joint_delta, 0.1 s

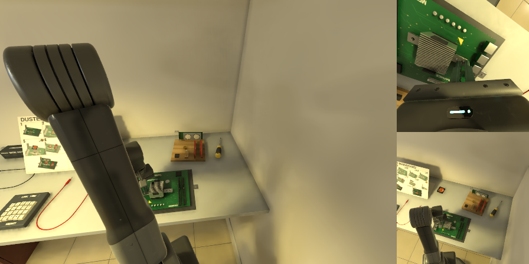R joints -7 26 116 0 38 -4, 394 -27 42, 0 0 -100, -18 98 0, 8. Torso joints 432. Base. Camera -91 -42 651, 72 -39 -57, -48 -88 0

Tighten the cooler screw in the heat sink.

R502500499500502558515 B500500500
